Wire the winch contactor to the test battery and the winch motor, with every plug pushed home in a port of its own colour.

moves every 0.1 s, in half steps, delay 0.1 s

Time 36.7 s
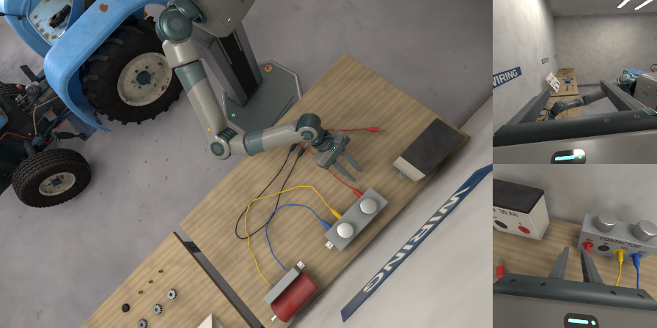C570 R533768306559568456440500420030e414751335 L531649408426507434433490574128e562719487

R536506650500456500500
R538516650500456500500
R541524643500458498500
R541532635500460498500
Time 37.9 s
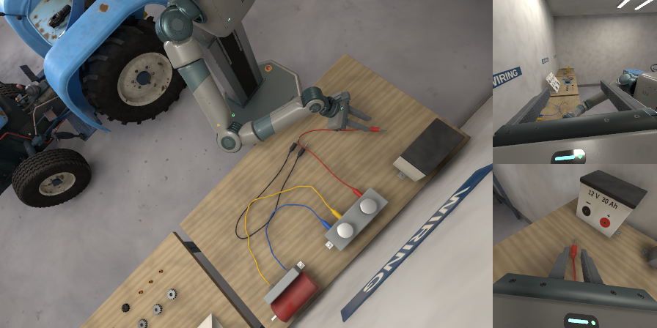C570 R548779350573567486481500402030e419758342 L531649408426507434433490574128e562719487

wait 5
R496498501
hold
hold
R512514498
R528530496
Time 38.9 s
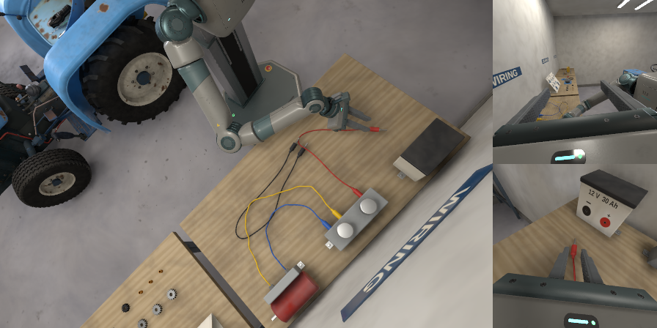C570 R548779350572568486482500402030e419758342 L531649408426507434433490574128e562719487

R538546494
R538548494500498498500
R528542496
R518530497
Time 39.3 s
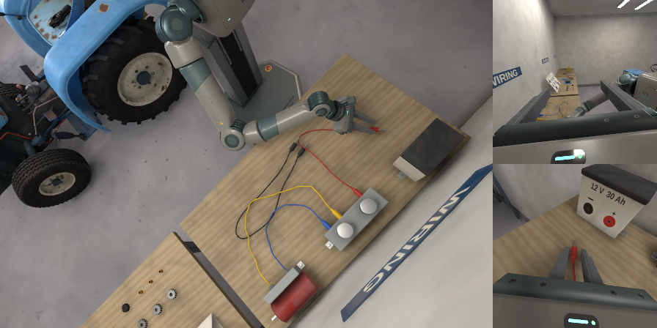C570 R554787349573567487482500402030e423760345 L531649408426507433433490574128e562719487

R508516501
hold
hold
R498498500
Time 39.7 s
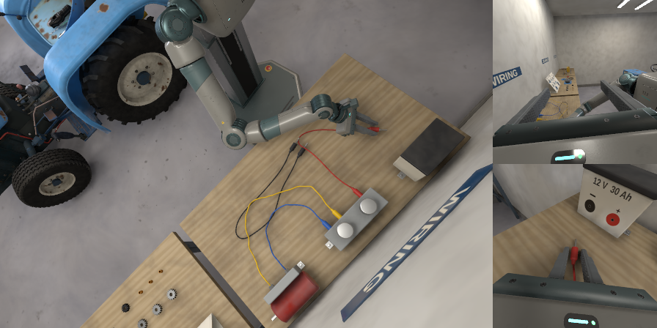C570 R556789349573567487482500402030e423760346 L531649408426507434433490574128e562719487

hold
hold
R498498500500500500470
hold
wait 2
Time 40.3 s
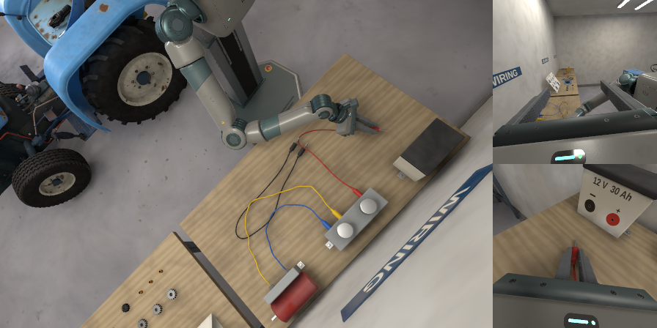C570 R556789349573567487482500402016e423760346 L531649408426507434433490574128e562719487

R498492500500502500500
R498480500500504500500
R501464494500514500500
R505450483500530500500
R512448472500542500500
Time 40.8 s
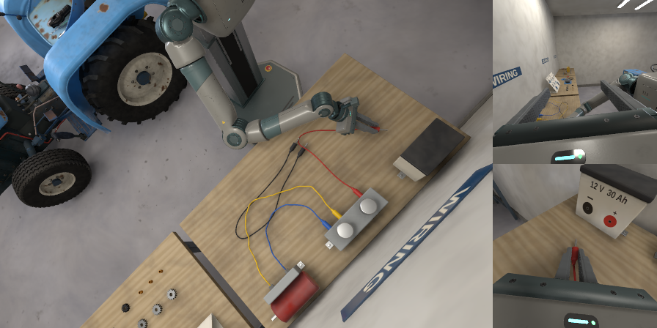C570 R556785347572567482476500403016e426760347 L531649408426507434433490574128e562719487

R520456462500550500500e564460498
R525468454500554500500e573412462
R530478445498556500500e582376445
R529488439498556500500e587378460
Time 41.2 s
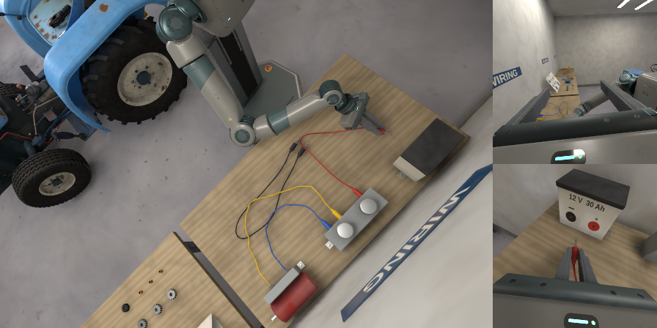C570 R560780341564567463449500414016e436750344 L531649408426507433433490574128e562719487

R526494443500550500500e583404485
R523496454500540500500e569432503
R515498467500526500500e548456507
R511498480e531470503
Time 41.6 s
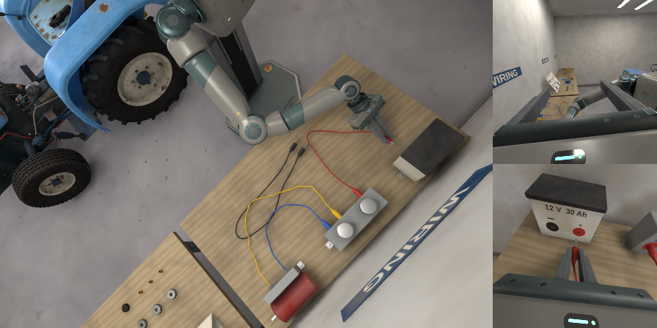C570 R565779333553567448430500428016e448737342 L531649408426507434433490574128e562719487

Re518482501
R501498496
hold
hold
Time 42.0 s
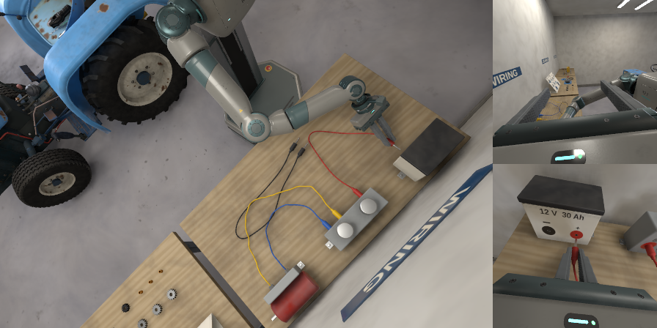C570 R566780331552567447429500430016e449734342 L531649408426507434433490574128e562719487

hold
R502496498
R507496491502502498500e512484500
R514496486e518476499
R519496481e522468499
R521498479500500500500e526464500
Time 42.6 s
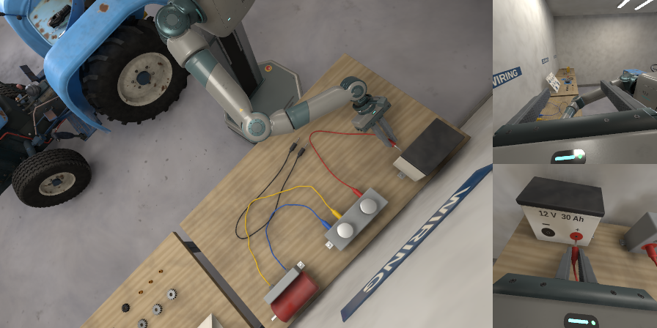C570 R567779330552567447428501431016e451731341 L531649408426507433433490574128e562719487

R524498474e526460500
R524496472e527466504
R526496472
R527496467
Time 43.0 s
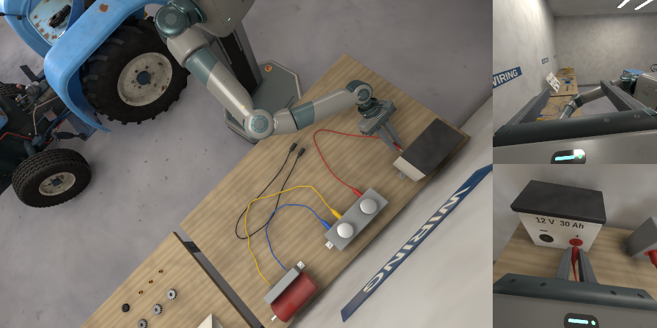C570 R571780326551568447428500431016e454726341 L531649408426507433433490574128e562719487

R529496467
R526496470
hold
R505496491
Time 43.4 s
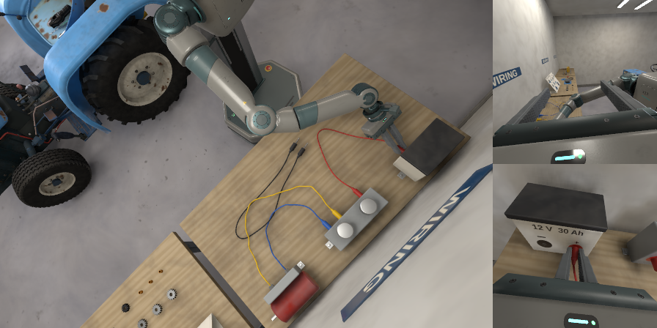C570 R573780324550569448428500430016e456725343 L530649409426507434433490574128e562719487

R494496501
R492496503
hold
hold
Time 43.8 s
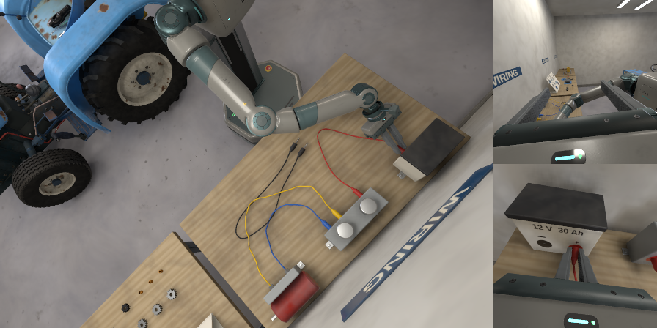C570 R573780324551568448428500430016e455725342 L532649408426507433433490574128e562719487

hold
hold
hold
R496496503
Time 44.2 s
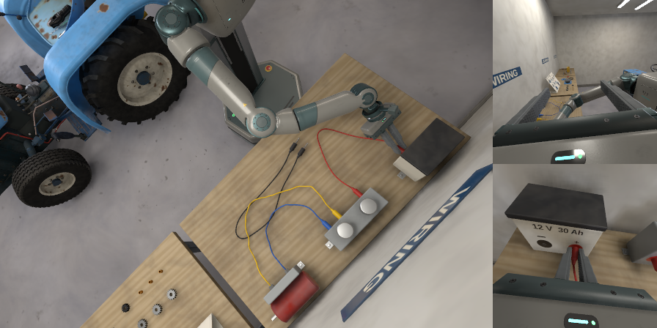C570 R573780324552568447428500430016e455725341 L531649408426507433433490574128e562719487

R498496502500500500514
hold
hold
hold
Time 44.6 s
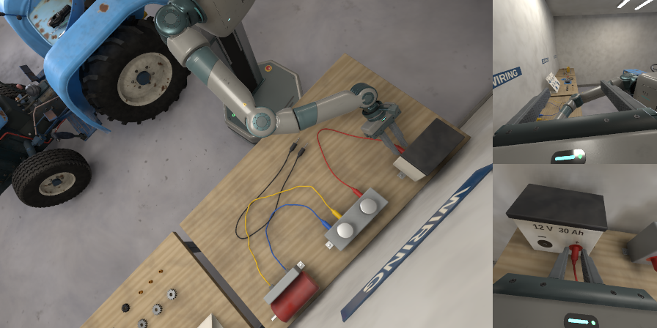C570 R573779324551568448428500430030e455725342 L531649408426507433433490574128e562719487

R496496501
R489482506
R476464512500496500500
R448446516502482500500
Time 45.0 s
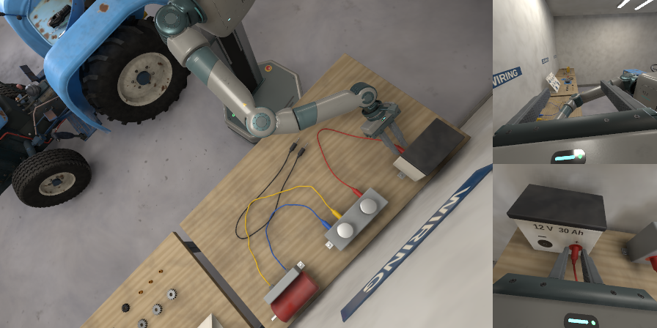C570 R572777325552568448429500430030e454725341 L531649408426507434433490574128e562719487

R420440517502466502500
R395448514503448504500
R382460510503434506500e343460399
R374472508503428506500e329452405
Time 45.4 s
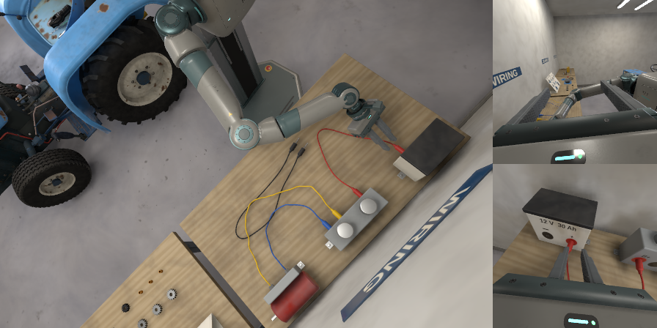C570 R561770327560569459443500418030e442722331 L531649408426507434433490574128e562719487

R369480504503424506500
R367488505503424506500
R367494503503424508500
R371498502503428506500e365432462
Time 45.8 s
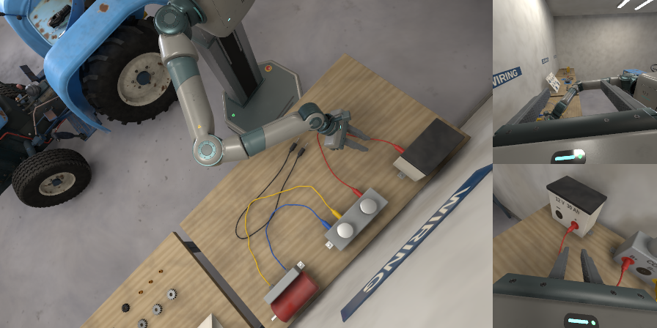C570 R538767328569572490486499401030e408712315 L531649408426507433433490574128e562719487

R378498499503432506500e385434473
R382500496501434504500
R386502496501436504500
R384506496501436504500e419504500
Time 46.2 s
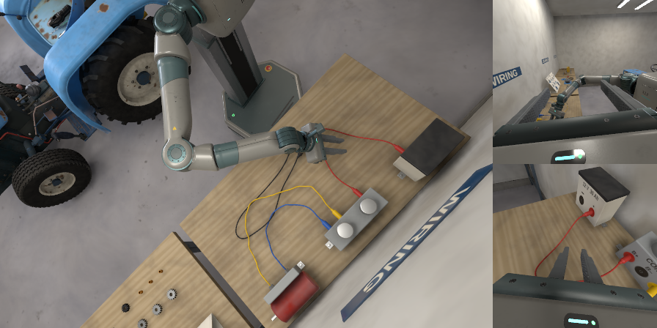C570 R520768327566574512519500402030e394704312 L531649408426507433433490574128e562719487

R376510495499432504500e428520505
R368516496499428504500e440526507
R366520497499426504500
R372524500499428504500
